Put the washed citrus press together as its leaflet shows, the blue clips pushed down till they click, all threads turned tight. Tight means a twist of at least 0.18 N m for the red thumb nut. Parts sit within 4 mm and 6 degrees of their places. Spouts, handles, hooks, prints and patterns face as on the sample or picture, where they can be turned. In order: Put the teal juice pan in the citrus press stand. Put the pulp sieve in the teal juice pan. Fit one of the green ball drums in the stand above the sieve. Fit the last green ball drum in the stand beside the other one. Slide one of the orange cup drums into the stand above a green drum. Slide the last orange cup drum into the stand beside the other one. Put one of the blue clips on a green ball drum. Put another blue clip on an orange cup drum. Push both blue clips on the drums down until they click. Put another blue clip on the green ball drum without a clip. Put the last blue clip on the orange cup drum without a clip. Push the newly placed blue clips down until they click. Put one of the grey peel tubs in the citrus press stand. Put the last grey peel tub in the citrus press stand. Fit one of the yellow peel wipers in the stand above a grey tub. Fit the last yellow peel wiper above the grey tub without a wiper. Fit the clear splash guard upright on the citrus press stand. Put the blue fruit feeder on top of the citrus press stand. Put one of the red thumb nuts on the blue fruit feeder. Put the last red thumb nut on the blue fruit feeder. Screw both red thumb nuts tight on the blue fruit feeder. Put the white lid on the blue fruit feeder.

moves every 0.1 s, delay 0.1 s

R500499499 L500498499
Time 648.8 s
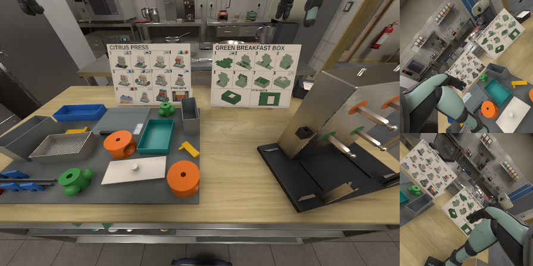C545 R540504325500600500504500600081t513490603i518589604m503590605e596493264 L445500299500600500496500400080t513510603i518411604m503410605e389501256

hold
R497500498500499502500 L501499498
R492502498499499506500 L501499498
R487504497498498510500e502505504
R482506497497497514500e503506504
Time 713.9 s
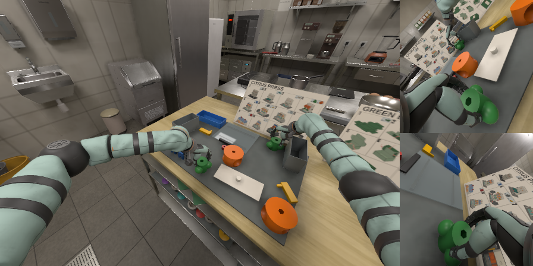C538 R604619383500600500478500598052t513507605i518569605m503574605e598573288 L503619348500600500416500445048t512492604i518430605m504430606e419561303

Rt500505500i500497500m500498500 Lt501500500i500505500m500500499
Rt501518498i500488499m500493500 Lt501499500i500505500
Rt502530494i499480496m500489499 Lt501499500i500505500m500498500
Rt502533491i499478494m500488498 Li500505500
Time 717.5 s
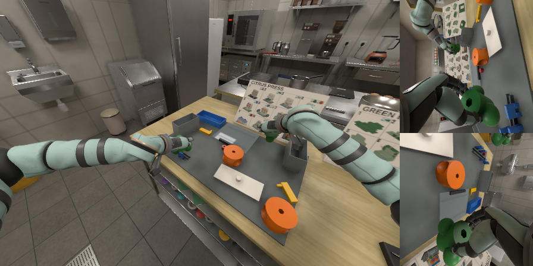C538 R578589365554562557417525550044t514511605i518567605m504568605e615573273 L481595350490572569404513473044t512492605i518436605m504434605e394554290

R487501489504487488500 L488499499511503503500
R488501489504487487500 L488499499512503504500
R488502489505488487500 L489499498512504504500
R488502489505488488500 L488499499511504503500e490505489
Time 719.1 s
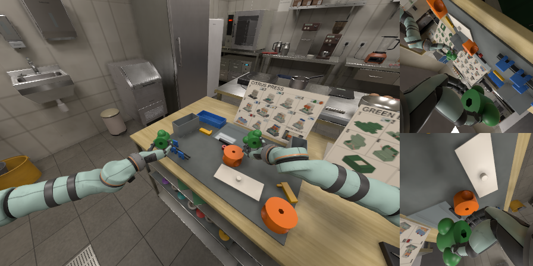C538 R556593350515505599441581505044t514511605i518567605m504568605e621574265 L460594352502508600400502502044t512492604i518436605m504434605e378573266

R493500493503491492500t501534490 L494498499506502502500
R496499495502495495500 L497498500504501501500
L499498499
hold
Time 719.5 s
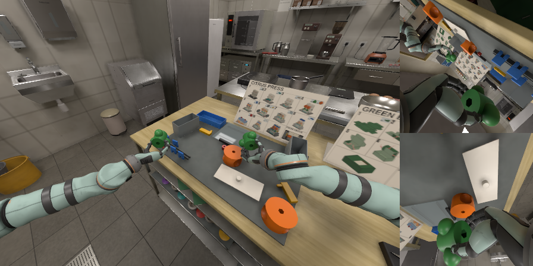C538 R553594348504500600450586502044t513511605i518567605m504568605e622573265 L458594352504501600400500504044t512492604i518436605m504434605e377577264

R500498499500500500500 L500498499
R500498499 Le501498503
hold
hold
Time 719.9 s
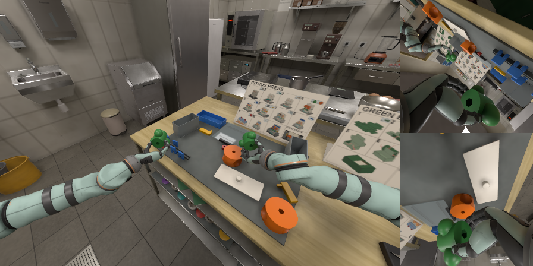C538 R553594348504500600450587502044t513511605i518567605m504568605e622573265 L458594352504500600400500504044t512492604i518436605m504434605e377576263

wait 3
R501499499 L501498499
Lt501465490
R501498499
hold
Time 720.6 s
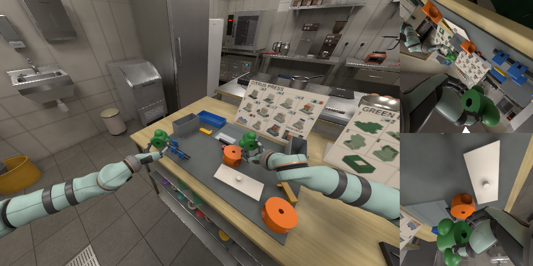C538 R553594348504500600450587502044t513511605i518567605m504568605e622573265 L458594352504500600400500504044t512492604i518436605m504434605e377576264

hold
hold
B493499498
Rt504534490m500492499 B481497495
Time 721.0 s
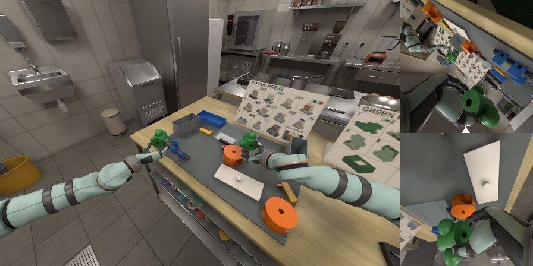C538 R553594348504500600450587502044t513511605i518567605m504568605e622573265 L458594352504500600400500504044t511492604i518436605m504434605e377576264

B468496491
B457495488
B448493485
Lt504465491 B442492484
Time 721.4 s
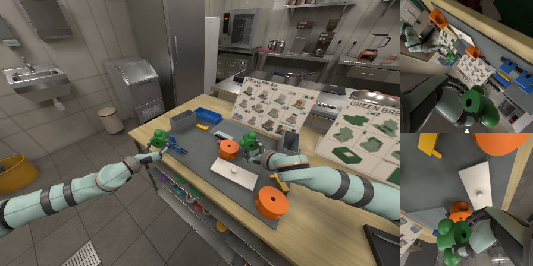C538 R553594346504501600450587501044t513511605i518567605m504568605e622572263 L458594350504500600400500504044t511492604i518436605m504434605e377575261

B440492483
B441492483
B445493484
B451494487
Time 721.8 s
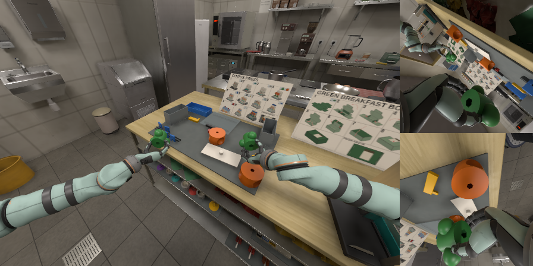C538 R553594348504500600450587502044t513511605i518567605m504568605e621573266 L458593352504500600400500504044t512492604i518436605m504434605e377576264

B460495489
B472496492
B485498496
B493499498
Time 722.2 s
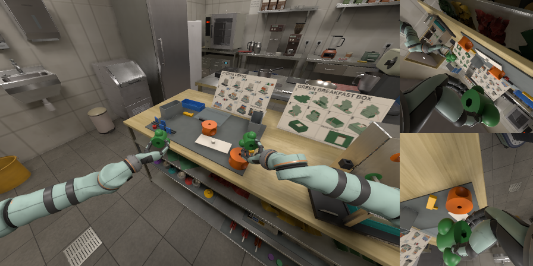C538 R553593349504500600450587502044t513511605i518567605m504568605e621573268 L458593353504500600400500504044t512492604i518436605m504434605e378577266

L499501503 B489497496
B476494493
B463491490
B453488487
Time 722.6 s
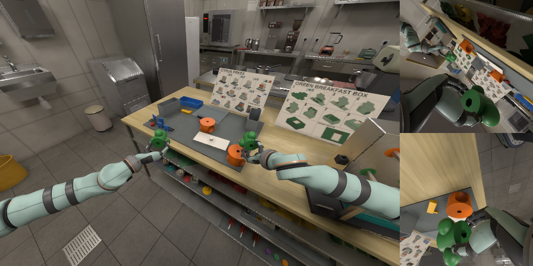C539 R553595347504502600450587501044t513511605i518567605m504568605e623572261 L458595351504501600400500504044t512492604i518436605m504434605e378576260

B446486485
B442486484
B441486483
B443486484
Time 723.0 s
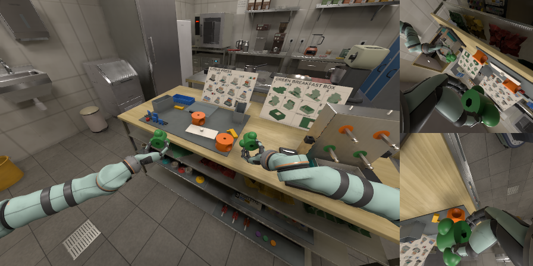C538 R553593348504500600450586502044t513511605i518567605m504568605e621573266 L458593352504500600400500504044t512492604i518436605m504434605e377576264

B448487485
B456489487
B466492490
B477494494
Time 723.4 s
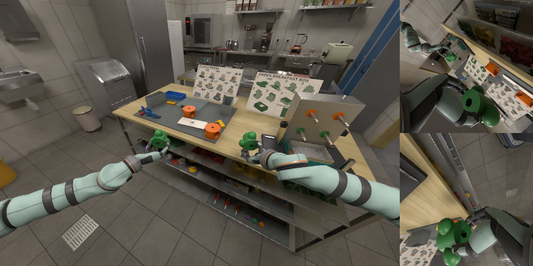C538 R553593349504500600450587502044t513511605i518567605m504568605e621573267 L458593352504500600400500504044t512492604i518436605m504434605e377576265

hold
B499495498
B501486495
B501475490
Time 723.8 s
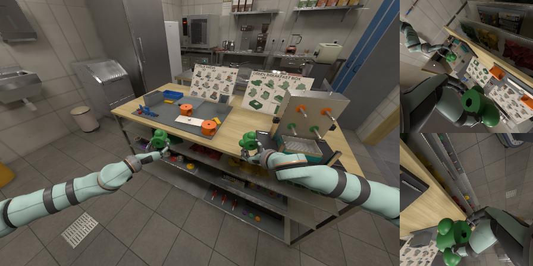C538 R553594349504500600450587502044t513511605i518567605m504568605e622573266 L458594353504500600400500504044t512492604i518436605m504434605e378577265

B500465486
B500455483
B500447481
B500442478
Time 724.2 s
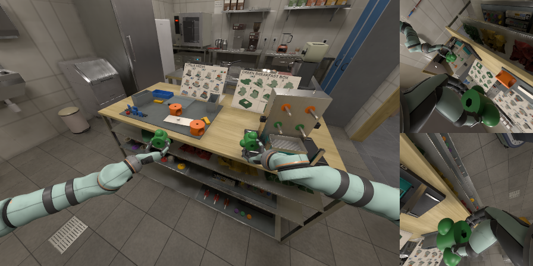C538 R554593348504500600450587502044t513511605i518567605m504568605e626572264 L459593352504500600400500504044t512492604i518436605m504434605e382576265

B500438476
B500436475
B500435475
B500435475
